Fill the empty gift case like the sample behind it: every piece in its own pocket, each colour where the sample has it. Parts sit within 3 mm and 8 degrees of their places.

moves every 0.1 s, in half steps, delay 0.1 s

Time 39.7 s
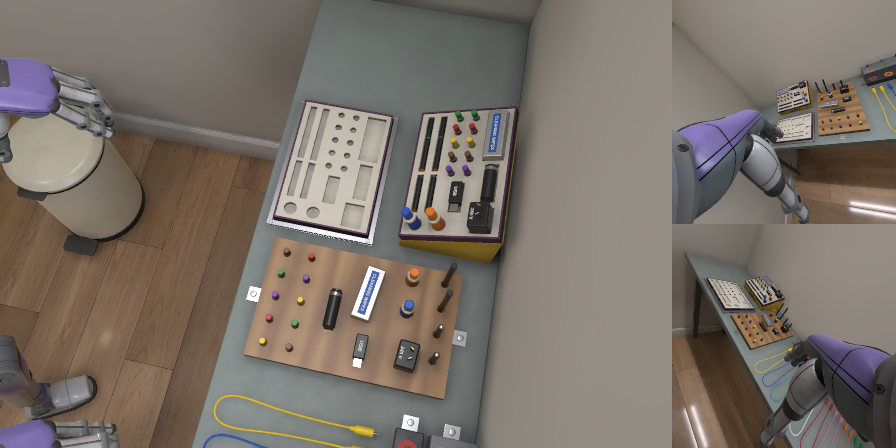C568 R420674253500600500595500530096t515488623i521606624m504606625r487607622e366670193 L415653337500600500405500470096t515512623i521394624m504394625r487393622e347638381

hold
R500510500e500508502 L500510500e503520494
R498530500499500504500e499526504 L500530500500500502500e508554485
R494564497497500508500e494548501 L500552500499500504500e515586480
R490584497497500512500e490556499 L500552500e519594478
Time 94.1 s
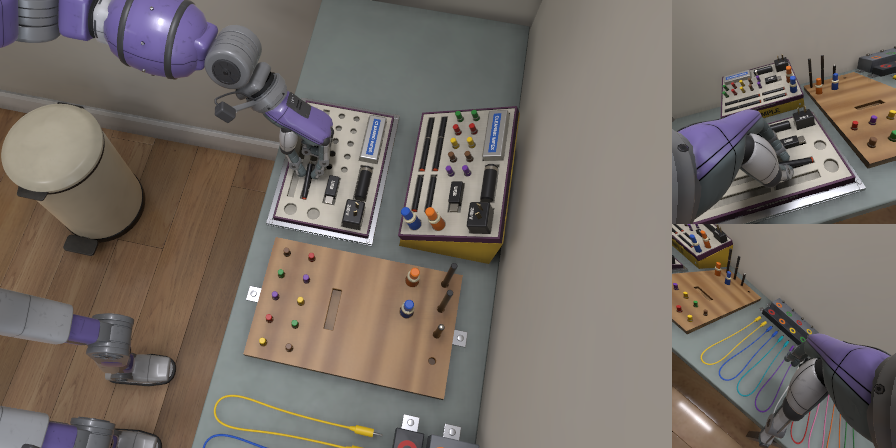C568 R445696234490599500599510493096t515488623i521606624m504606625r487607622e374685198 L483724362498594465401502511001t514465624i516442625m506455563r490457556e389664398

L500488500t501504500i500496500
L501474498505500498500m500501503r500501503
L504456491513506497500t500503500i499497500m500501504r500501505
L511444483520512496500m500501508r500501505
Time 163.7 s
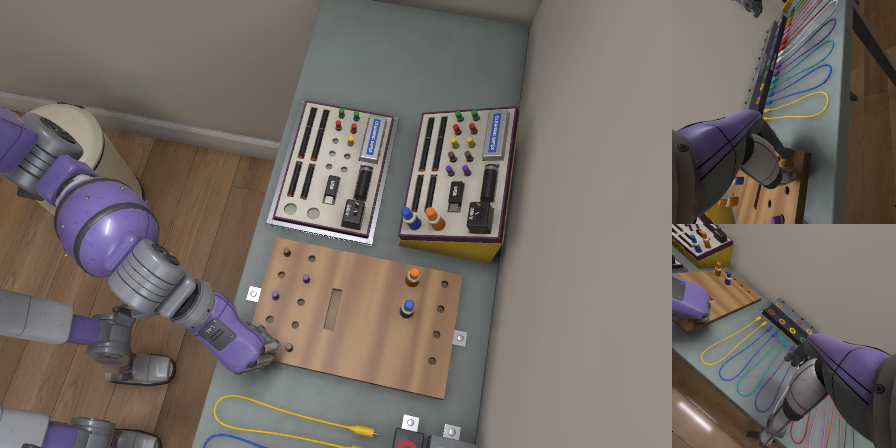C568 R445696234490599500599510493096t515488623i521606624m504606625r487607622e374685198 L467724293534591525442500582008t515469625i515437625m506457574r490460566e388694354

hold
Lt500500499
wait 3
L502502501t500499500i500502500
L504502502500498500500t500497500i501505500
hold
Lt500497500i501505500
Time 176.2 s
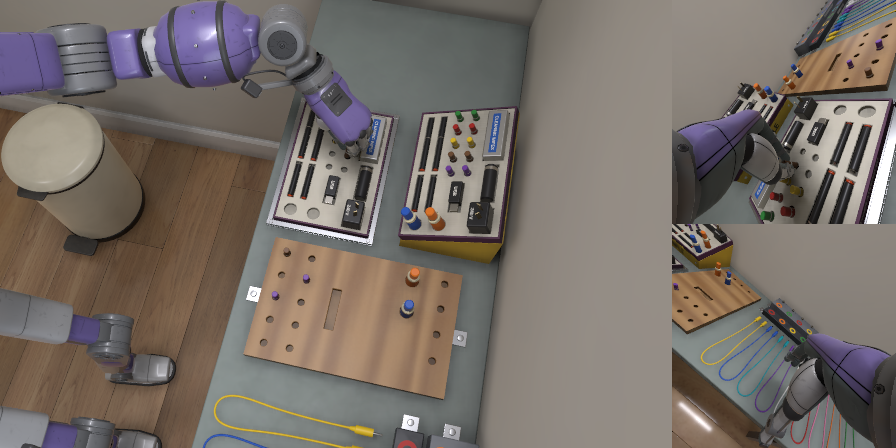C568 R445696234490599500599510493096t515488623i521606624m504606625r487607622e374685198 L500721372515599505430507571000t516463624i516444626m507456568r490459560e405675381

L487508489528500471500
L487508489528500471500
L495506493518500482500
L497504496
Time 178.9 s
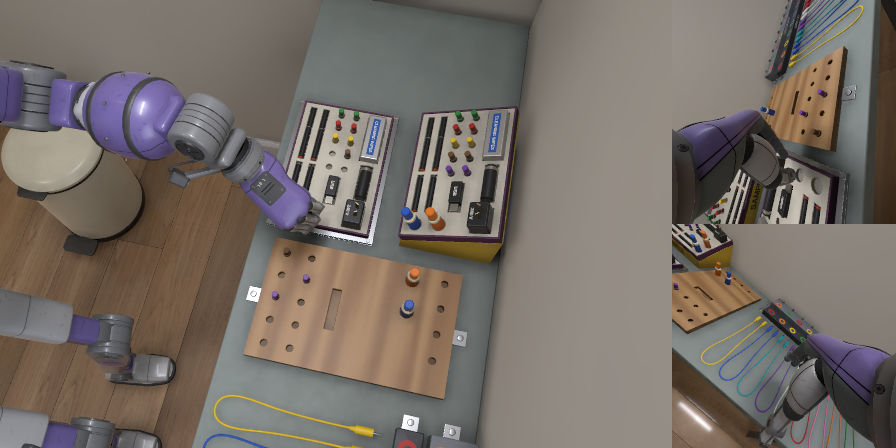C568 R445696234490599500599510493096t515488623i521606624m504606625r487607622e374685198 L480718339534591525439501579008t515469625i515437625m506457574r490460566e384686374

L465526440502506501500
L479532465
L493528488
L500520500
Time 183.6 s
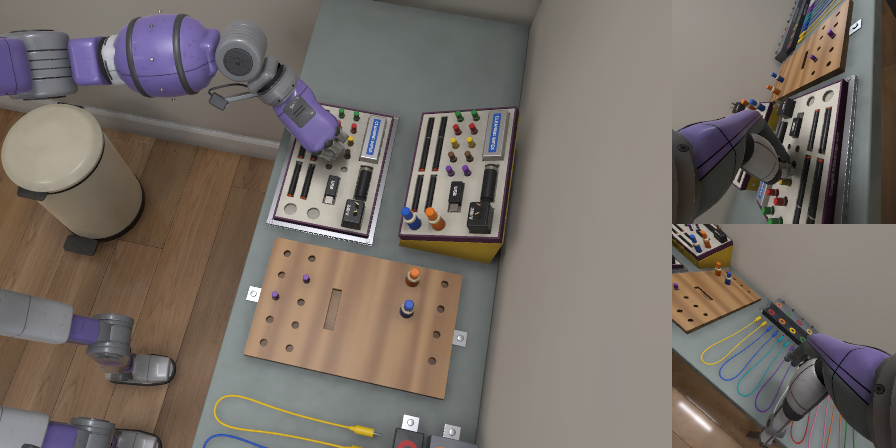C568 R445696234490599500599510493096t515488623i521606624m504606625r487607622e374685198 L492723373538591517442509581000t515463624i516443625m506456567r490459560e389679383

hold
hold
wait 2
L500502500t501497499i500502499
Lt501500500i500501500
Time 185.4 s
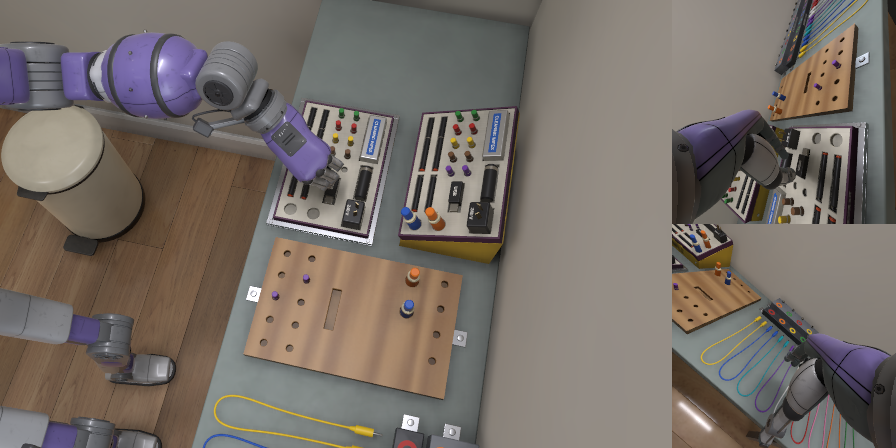C568 R445696234490599500599510493096t515488623i521606624m504606625r487607622e374685198 L489715355537591519442506581007t515469624i515437625m507455571r490460566e388682380

L481502395504500502500
L481504395504500502500m500500501
L483510395505500503500m500501501
L482518397505500503500e505528431
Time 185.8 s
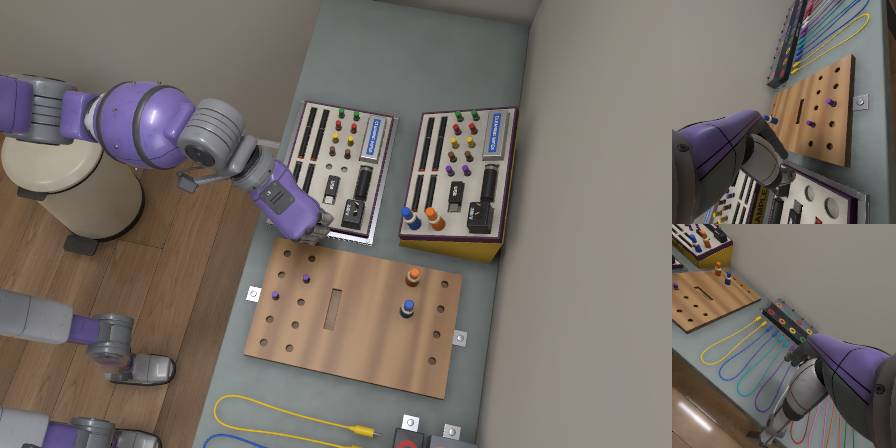C568 R445696234490599500599510493096t515488623i521606624m504606625r487607622e374685198 L485715333535591522442503581007t515469624i515437625m507455573r490460566e389688369

L484528416504500502500m500501501
L487536440
L494536468
L497532487
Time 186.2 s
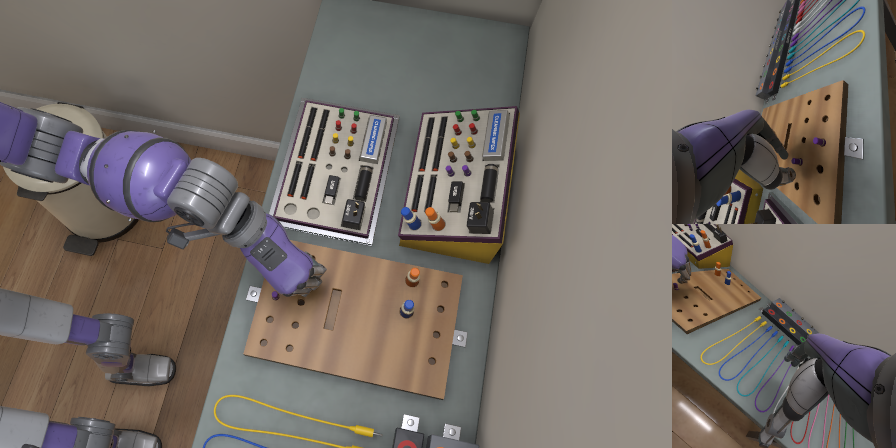C568 R445696234490599500599510493096t515488623i521606624m504606625r487607622e374685198 L482721317534591524442500581007t515469624i515437625m507457574r490460566e389692357

L500518500
hold
hold
hold
L500500500502500501500
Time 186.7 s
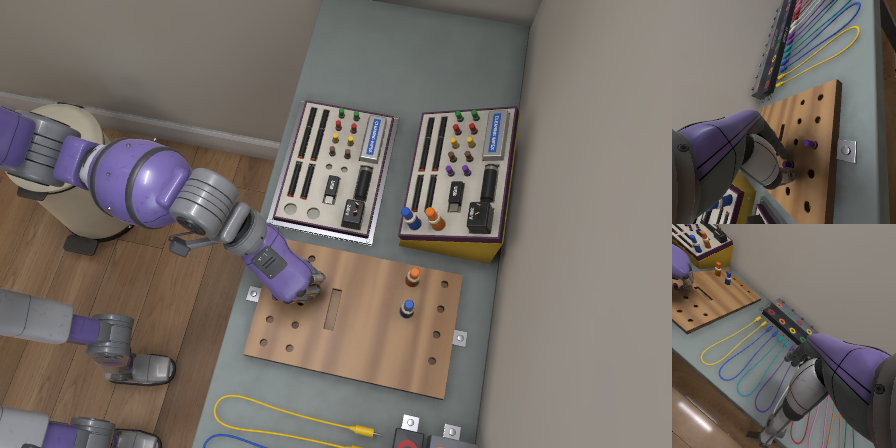C568 R445696234490599500599510493096t515488623i521606624m504606625r487607622e374685198 L482724317534591524442500581007t515469624i515437625m507457574r490460566e388693356

hold
hold
hold
L502502501498500499500t500495500i501505500
L501504503
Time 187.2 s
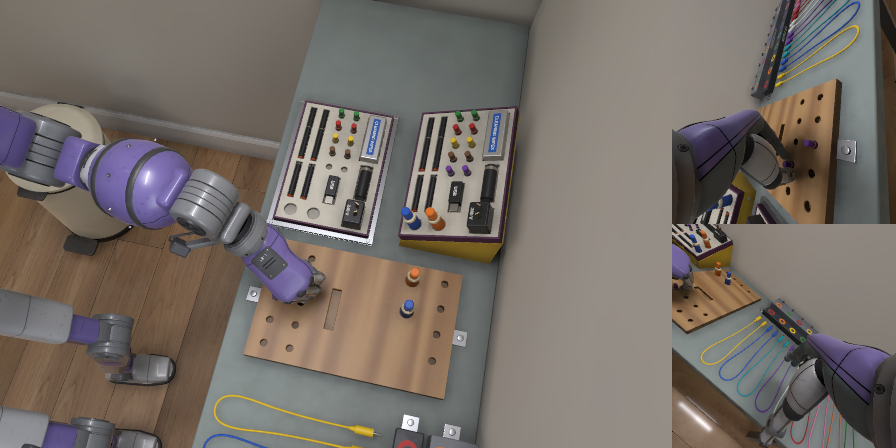C568 R445696234490599500599510493096t515488623i521606624m504606625r487607622e374685198 L482724317534591525442499581007t515469624i515437625m507457574r490460566e388693356

Lt500495500i500505500
Lt500495500i500505500
Lt500495500i501506500
L500500500t500499499i500503499
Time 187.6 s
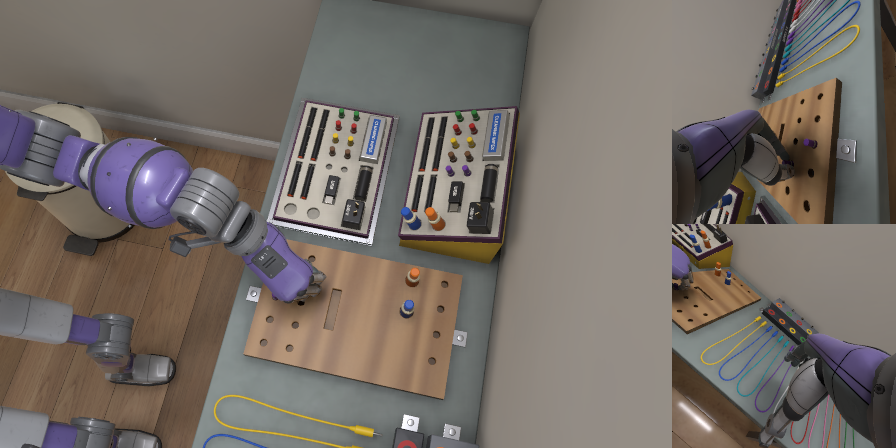C568 R445696234490599500599510493096t515488623i521606624m504606625r487607622e374685198 L482724317535591524442500581000t515464625i516442626m507457574r490460566e388693356

L500488500t501495498i501506498m500500499r500500499
L502474505t501493497i501508497m500500497r500500497
L512462530496498504500t501494498i501505498
L523460558493496510500m500500497r500500497
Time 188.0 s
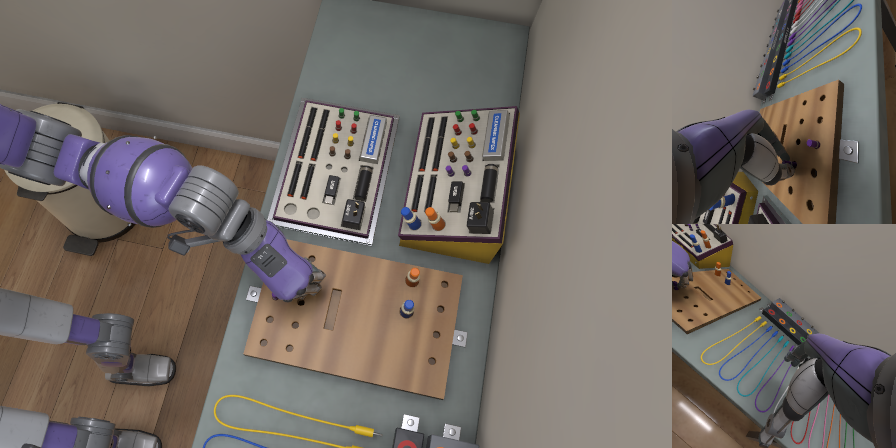C568 R445696234490599500599510493096t515488623i521606624m504606625r487607622e374685198 L482722317534591524442500581000t515463624i516443626m507457573r490460565e389693357

L531468587491492513500m500500497r500499498
L536478603490490515500t500495499r500499498e534474544
L539488611488490516500e532472543
L538494608488492516500e534470539
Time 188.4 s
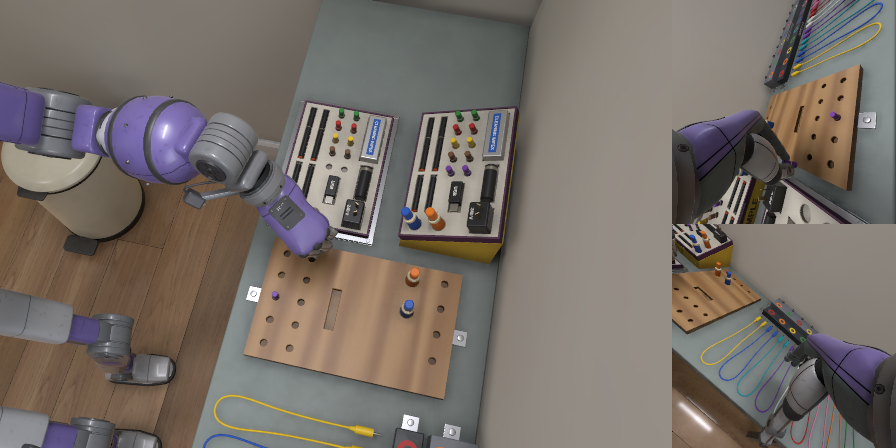C568 R445696234490599500599510493096t515488623i521606624m504606625r487607622e374685198 L487716333526595520438500578000t515463624i516443625m507456569r490459561e395688365

L539498611488490516500
L537504605488490514500
L532512592490492511500
L523520574492494507500t501494498i501506498m500500499r500500499
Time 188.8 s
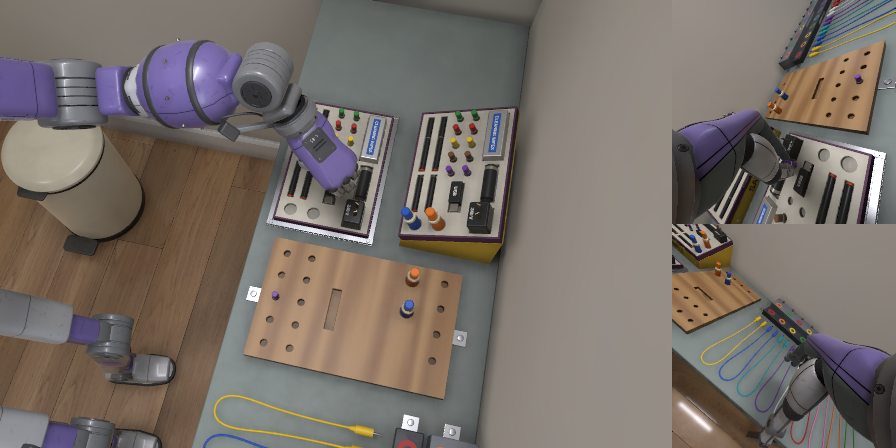C568 R445696234490599500599510493096t515488623i521606624m504606625r487607622e374685198 L494716355514598512433500574000t515463624i516443625m507456569r490459561e402682373

L514522540t501493498i501507498m500500498
L505518516r500499498
L500510500t501495499i501505499
hold
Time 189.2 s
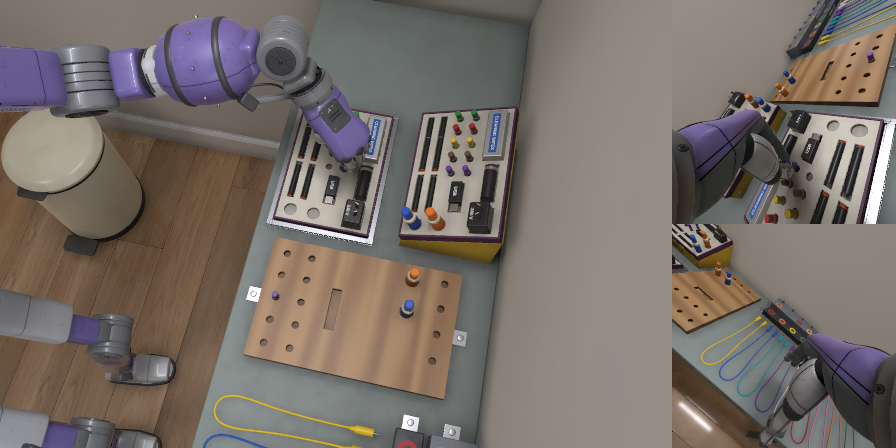C568 R445696234490599500599510493096t515488623i521606624m504606625r487607622e374685198 L498719365510599509431501573000t515463624i516443626m507456567r490459560e406679375

Lr500500501
Lm500500501r500501501
hold
hold
L500506504492498494500
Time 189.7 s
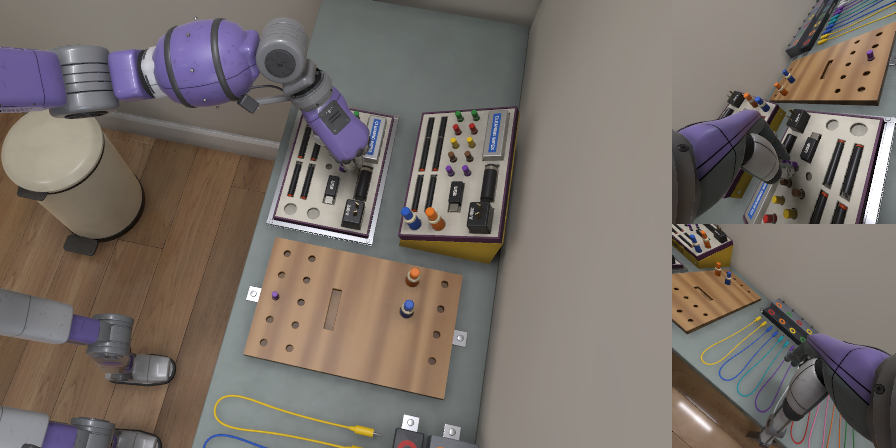C568 R445696234490599500599510493096t515488623i521606624m504606625r487607622e374685198 L497720365511599509431501572000t515463625i516443626m507456568r490459560e405679375

L499510506485494490500
L502512510488494492500
L505506509498498495500
L502504501511500487500
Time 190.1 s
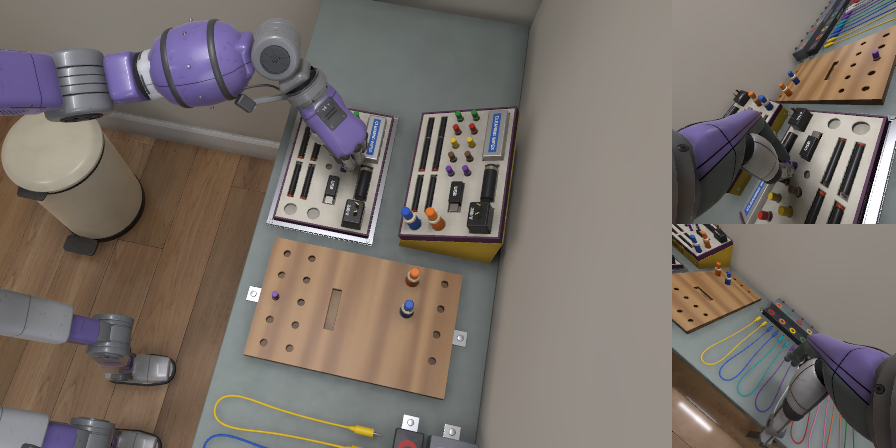C568 R445696234490599500599510493096t515488623i521606624m504606625r487607622e374685198 L498722366515599503429509570000t515463625i516443626m507456568r490459560e403680374

L495504493522500478500
L488506488530500470500
L489506490528500471500
L493506492518500482500
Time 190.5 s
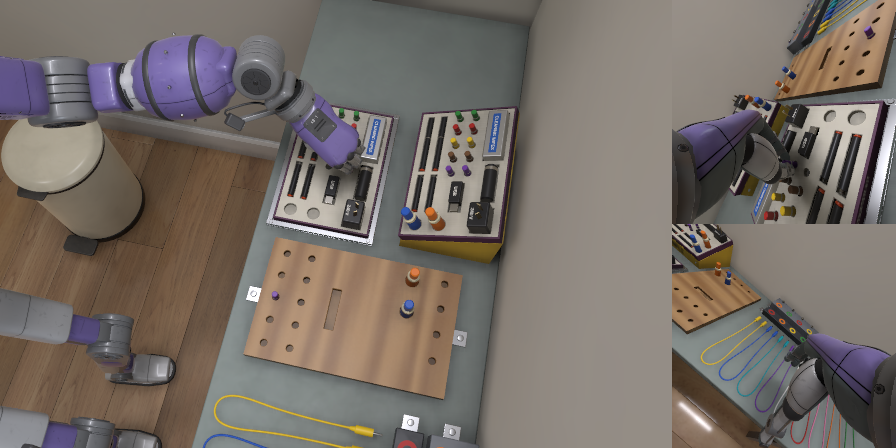C568 R445696234490599500599510493096t515488623i521606624m504606625r487607622e374685198 L498722366528595516430509571000t515463625i516443626m507456568r490459560e396683374

L497504496
L500504500
hold
L500500500
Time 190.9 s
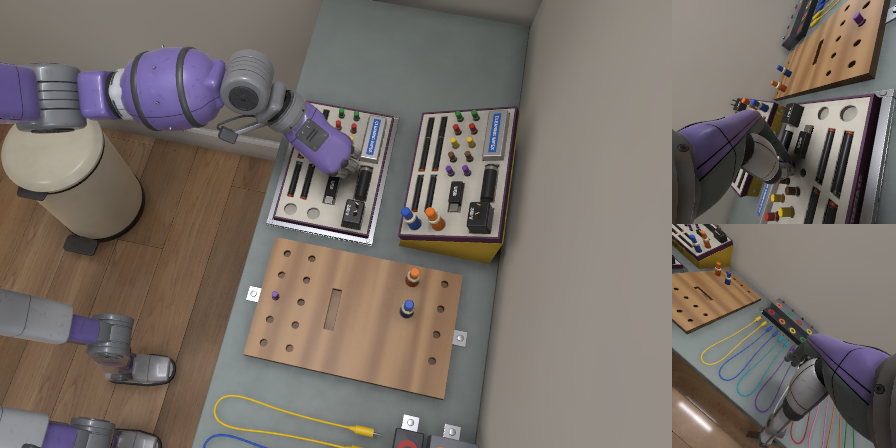C568 R445696234490599500599510493096t515488623i521606624m504606625r487607622e374685198 L497723365535591523431508572000t515463625i516443626m507456568r490459560e392685372

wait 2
L500502500t501498499i500503499
Lt500501500i500501500
Li500499500
Lt500501500i500498500
